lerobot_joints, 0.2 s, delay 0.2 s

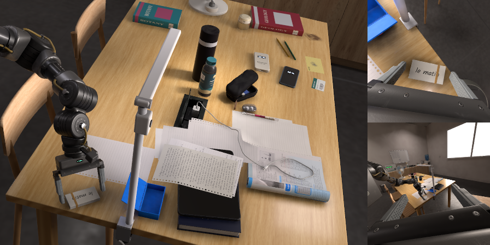R joints 58 34 -33 108 -55 26 -115, 504 -55 483, -7 100 -7, 99 8 11, 110. L joints -24 48 22 103 -61 -30 -116, 358 549 30, 44 -3 -90, -8 -100 0, 110. Torso joints 785. Camera 1160 182 1072, -58 50 -64, 55 82 15
{"right_j1.pos": 57.5, "right_j2.pos": 34.2, "right_j3.pos": -32.6, "right_j4.pos": 107.6, "right_j5.pos": -55.1, "right_j6.pos": 26.3, "right_j7.pos": -114.9, "right_grip.pos": 100, "left_j1.pos": -24.4, "left_j2.pos": 48.3, "left_j3.pos": 22.2, "left_j4.pos": 102.5, "left_j5.pos": -60.5, "left_j6.pos": -30.3, "left_j7.pos": -116.0, "left_grip.pos": 100, "t1.pos": 785.2}

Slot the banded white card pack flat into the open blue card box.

{"right_j1.pos": 57.5, "right_j2.pos": 34.2, "right_j3.pos": -32.6, "right_j4.pos": 107.6, "right_j5.pos": -55.1, "right_j6.pos": 26.3, "right_j7.pos": -114.9, "right_grip.pos": 100, "left_j1.pos": -23.9, "left_j2.pos": 47.8, "left_j3.pos": 21.3, "left_j4.pos": 101.5, "left_j5.pos": -59.6, "left_j6.pos": -30.5, "left_j7.pos": -117.2, "left_grip.pos": 100, "t1.pos": 785.2}
